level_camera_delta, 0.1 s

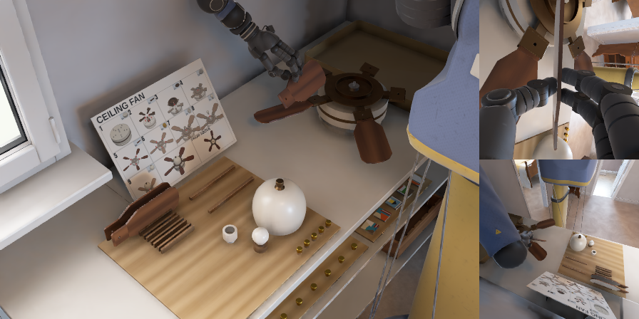R 141 961 1474, 70 67 -23, 55 -72 -42, 0, tips 0 -12 175, 15 9 177, -15 9 177. Base. Camera 1996, -2 66 75, 100 3 0

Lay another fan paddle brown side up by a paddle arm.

R544498548495498491501t500536476i500470483m500471484 B500500500
